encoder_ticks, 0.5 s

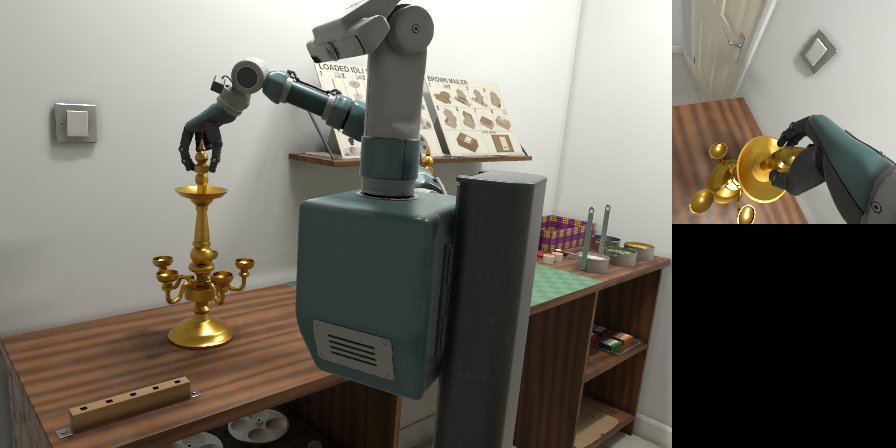R joints 126 53 -102 83 98 -73 19, 610 -251 400, 0 1 -100, 98 22 1, 36, tips 16 21 125, 24 72 126, 6 73 126, -10 41 62, -22 40 55. Torso joints 679. Base. Camera -235 632 534, 48 -85 -21, -86 -50 5
3481,2650,885,2992,3165,1212,2259,36,16,21,125,24,72,126,6,73,126,-10,41,62,-22,40,55,679,0,0,2048

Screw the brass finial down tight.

3346,2583,1043,2729,3434,1049,1571,10,15,27,124,23,60,125,6,61,125,-10,40,66,-21,39,60,679,0,0,2048
